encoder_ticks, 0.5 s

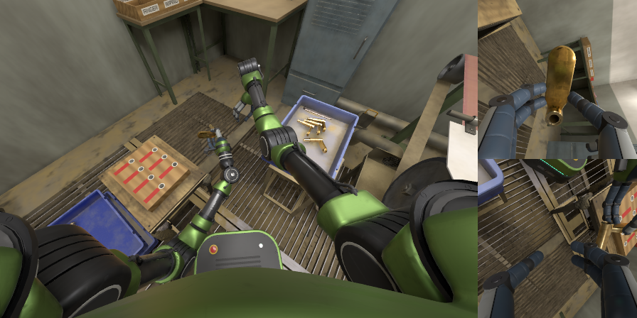R joints -11 58 49 -15 -107 -108, 714 -62 694, -25 38 -89, -34 83 45, 40, tips 0 -29 146, 12 28 147, -12 28 147. L joints -33 0 98 -115 -44 -102, 623 92 678, 87 43 -24, 37 -26 89, 28, tips 0 23 145, 12 -23 146, -12 -22 146. Torso joints 292. Base. Head -4 58. Camera 103 -5 1283, 53 -4 -85, -7 -100 0
1919,2703,2606,1881,830,818,40,0,-29,146,12,28,147,-12,28,147,1673,2048,3163,736,1544,889,28,0,23,145,12,-23,146,-12,-22,146,292,0,0,2048,2002,2708

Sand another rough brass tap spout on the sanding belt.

1970,2556,2816,1805,871,620,40,0,-30,146,12,27,147,-12,28,147,1755,1964,3429,1149,1434,598,13,0,6,139,12,-7,141,-12,-6,141,292,0,0,2048,2001,2708
